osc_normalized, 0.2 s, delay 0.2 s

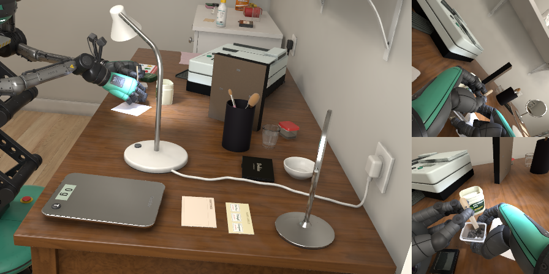R 509 46 19, 21 68 -70, 96 -28 2, 32, tips 15 21 124, 24 67 125, 7 68 125, -10 43 56, -22 42 51. L 509 60 91, 55 -84 1, -84 -55 -2, 0, tips 15 -42 124, 24 -53 125, 6 -54 125, -11 -43 56, -22 -42 51. Base. Camera 737 -1382 529, 1 91 -41, 100 3 9

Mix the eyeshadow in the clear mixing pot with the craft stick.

[0.000, 0.000, 0.000, 0.000, 0.000, 0.000, 0.64, 0.000, 0.000, 0.000, 0.000, 0.000, 0.000, 0.000, 0.000, 0.000, 0.000, 0.000, 0.000, 0.000, 0.000, 0.000, 0.005, 0.014, 0.001, 0.070, -0.015, -0.006, 1.00, 0.000, 0.000, 0.000, 0.000, 0.000, 0.000, 0.000, 0.000, 0.000, 0.000, 0.000, 0.000, 0.000, 0.000, 0.000, 0.000, 0.000, 0.000]
